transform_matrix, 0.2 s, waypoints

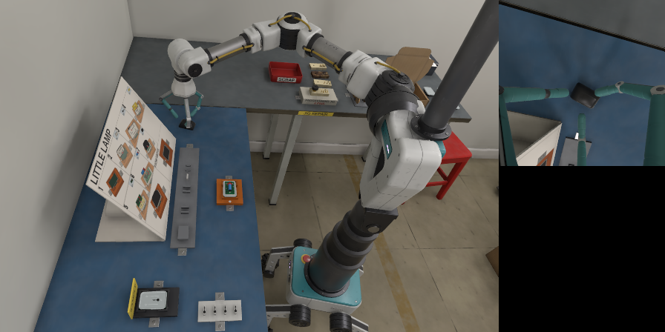R 687 -297 15, 0 0 -100, -100 6 0, 53, tips 0 -33 174, 28 17 174, -29 16 174. Base. Camera 393 627 864, 1 -67 -74, -98 -15 12
matrix: -0.056 -0.998 0.003 0.687 -0.998 0.056 0.003 -0.297 -0.003 -0.003 -1.000 0.015; gripper: 0.053; thumb: 0.000 -0.033 0.174; index: 0.028 0.017 0.174; middle: -0.029 0.016 0.174
base: 0.000 0.000 0.000

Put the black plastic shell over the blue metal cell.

matrix: -0.057 -0.998 0.003 0.688 -0.998 0.057 0.004 -0.297 -0.004 -0.003 -1.000 -0.004; index: 0.029 0.017 0.175; middle: -0.029 0.016 0.175
